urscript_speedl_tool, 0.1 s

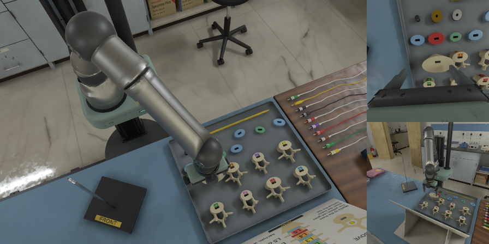R 14 820 245, 0 100 0, 92 0 38, 110. Base. Camera 904, -6 87 48, 100 7 0

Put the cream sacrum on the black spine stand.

speedl(in_tool([0.001, 0.085, -0.096, 0.00, 0.00, 0.00]), a=5)
rq_move(0)
set_base([0.000, 0.000, 0.00])
